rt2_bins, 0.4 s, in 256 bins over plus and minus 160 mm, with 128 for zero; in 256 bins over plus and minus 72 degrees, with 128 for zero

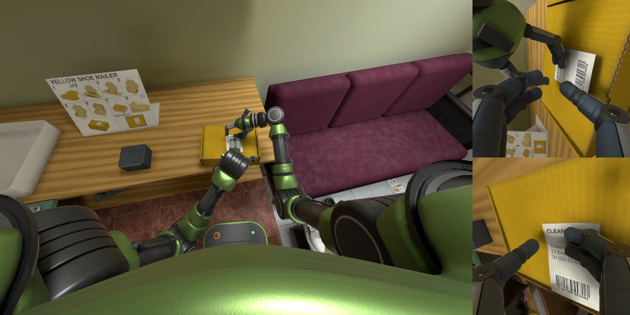R 580 -17 118, 10 55 -83, -6 -83 -56, 30, tips 0 -23 145, 12 23 147, -12 23 147. L 488 -29 166, 88 -6 -47, -47 2 -88, 19, tips 0 19 146, 12 -18 147, -12 -18 147. Base. Camera 121 -6 775, 45 -4 -89, -8 -100 0

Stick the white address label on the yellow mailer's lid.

0 128 128 128 128 128 128 169 128 128 128 128 127 128 128 128 128 128 128 128 128 128 128 215 128 128 128 128 128 128 128 128 128 128 128 128
